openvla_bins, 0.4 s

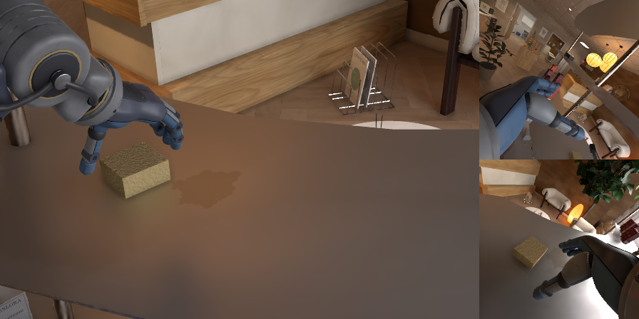R -127 -13 750, -14 68 72, 75 -40 52, 81, tips 13 -11 103, 18 89 104, 3 90 105, -11 90 102. L -409 -126 468, 63 -37 68, 78 26 -57, 81, tips 13 10 103, 18 -89 104, 3 -89 105, -11 -90 102. Camera 1755, -5 -85 -52

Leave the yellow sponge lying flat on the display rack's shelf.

done
